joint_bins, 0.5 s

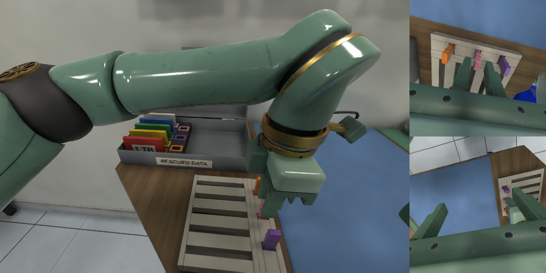R joints 156 41 -68 119 -95 145 -143, 377 -165 231, 0 0 -100, 0 100 0, 110. L joints 133 -1 -82 91 -117 121 -37, 499 -77 68, 0 0 -100, -100 -2 0, 24. Torso joints 36. Base. Head 6 34. Camera 317 9 315, 82 8 -56, 10 -100 0

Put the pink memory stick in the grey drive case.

128 128 128 128 128 128 128 255 122 128 125 131 125 123 132 55 128 128 128 128 128 128
